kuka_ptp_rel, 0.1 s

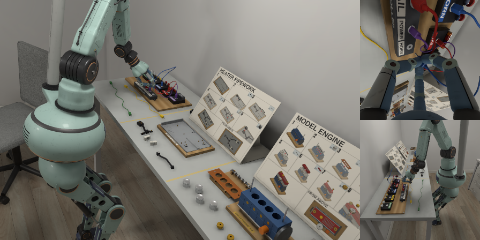R joints -41 26 128 -92 40 148, 405 193 87, 58 -25 -78, 71 -30 63, 3, tips 0 -5 143, 11 5 145, -11 4 145. Torso joints 258. Base. Camera -364 -1293 807, 48 73 -48, 86 -50 9

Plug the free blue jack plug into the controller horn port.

PTP_REL {A1 -0.19, A2 0.89, A3 -0.24, A4 -0.55, A5 0.62, A6 0.74}
GRIP(0.0)
SET_thumb({thumb_x 0.0, thumb_y -1.1, thumb_z 0.4})
